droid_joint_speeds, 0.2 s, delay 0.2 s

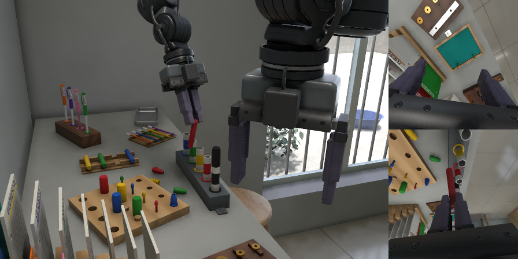R joints -30 74 -51 117 3 -16 24, 133 -284 175, 25 38 -89, -83 55 0, 12. L joints 15 -9 -29 77 -6 -95 36, 463 -12 239, 0 0 -100, 0 100 0, 94. Torso joints 698. Base. Camera 860 63 442, -85 -40 -34, -43 90 1

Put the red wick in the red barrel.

[-0.03, -0.16, -0.03, -0.32, 0.17, 0.75, -0.12, 0.92, 0.00, 0.00, 0.00, 0.00, 0.00, 0.00, 0.00, 0.00, 0.000, 0.000, 0.000, 0.00]
